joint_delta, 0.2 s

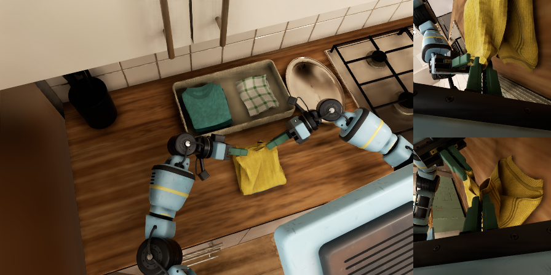R joints 108 27 -73 71 -47 64 172, 596 -13 998, -13 89 -44, 57 -30 -77, 4. L joints 105 31 -66 67 -47 77 -14, 598 82 999, -19 -88 -43, 59 25 -77, 4. Torso joints 376. Base. Camera 261 309 1944, 40 -13 -91, -29 -96 1

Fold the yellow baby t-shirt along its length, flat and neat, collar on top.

R547488405454582497508498 L510476481447506528540497
